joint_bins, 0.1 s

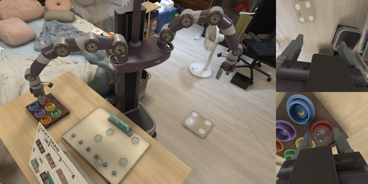R joints 103 78 4 53 0 45 0, -63 -710 55, 0 0 -100, -97 22 0, 60. L joints 43 39 22 78 0 41 -43, 397 502 194, 0 0 -100, 0 -100 0, 94. Torso joints 804. Base. Camera 933 -576 1023, -58 37 -73, 48 87 7

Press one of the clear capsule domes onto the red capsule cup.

128 128 128 128 128 128 128 163 128 128 128 128 128 128 128 255 128 128 128 128
